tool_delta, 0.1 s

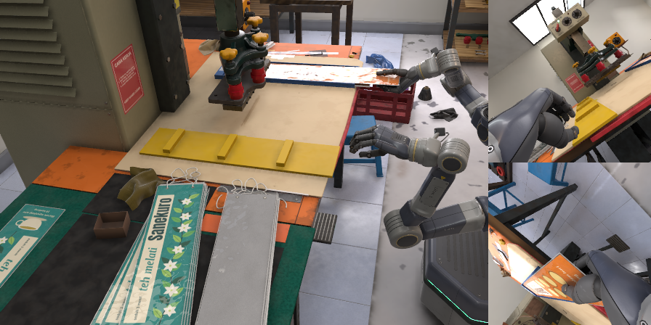R 426 803 1559, -94 -15 30, -11 98 13, 0, tips 16 40 125, 22 56 125, 4 54 125, -12 51 121, -28 52 109. L 248 748 1035, -68 64 35, 57 76 -29, 17, tips 15 -31 124, 21 -63 125, 4 -63 125, -12 -64 122, -27 -65 109. Base. Camera 1580, -5 59 80, 100 9 0

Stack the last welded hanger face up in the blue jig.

R499503500497500503507t500497499i500505500m500505500r500504500l500505500 L500500500500500500501t500499500i500499500r500500500l500500500 B500500500
